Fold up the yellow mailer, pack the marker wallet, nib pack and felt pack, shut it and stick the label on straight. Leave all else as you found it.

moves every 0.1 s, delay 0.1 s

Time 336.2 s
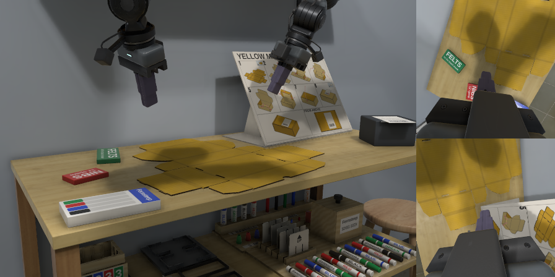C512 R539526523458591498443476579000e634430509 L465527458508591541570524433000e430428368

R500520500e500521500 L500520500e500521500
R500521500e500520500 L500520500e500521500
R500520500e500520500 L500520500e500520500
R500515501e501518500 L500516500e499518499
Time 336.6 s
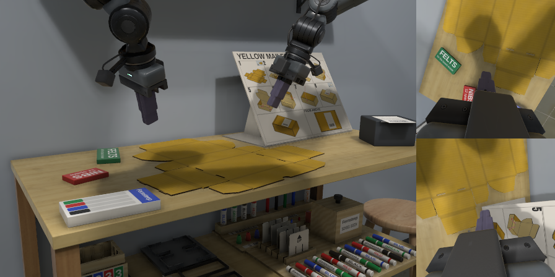C512 R539536523458591498443476579000e634440509 L465536458508591541570524433000e430438368

R500509500e502513501 L500509500e499512499
hold
hold
hold
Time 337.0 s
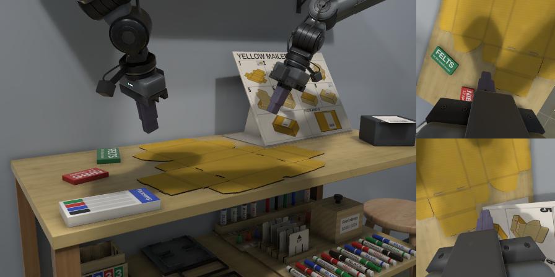C512 R539539523458591498443475579000e635445509 L465539458508591541570524433000e429443368

L500501500
hold
R500509493502500497500 L501509502498500503500
R499525481506500493500 L502526504493500508500
R497536472509499490500 L503538505490500511500
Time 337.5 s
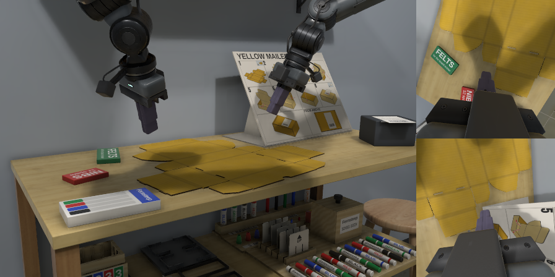C512 R539540522460592499443476578000e634446509 L465541459506591540570525433000e430444370

R497538469510499488500 L503539505490499511500
R498532476509500490500 L502532504491499510500
R499523486507500493500 L501522503494500508500
R500517494505500494500 L502517501495500506500
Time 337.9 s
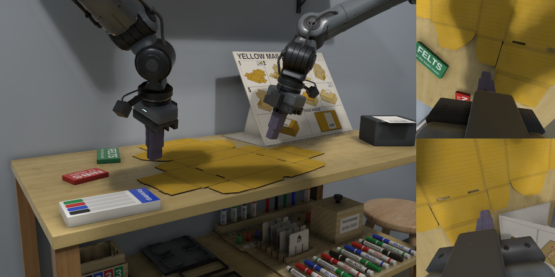C512 R537556509474596512438474574000e623455507 L467556461491596526566526429000e436454385

R500516498504500494500 L501515499495500505500
R503513495504501496500 L503511498496501504500
R508505487502503498500e500503498 L508505493498503502500
R514502479500505499500 L510502490500504500500
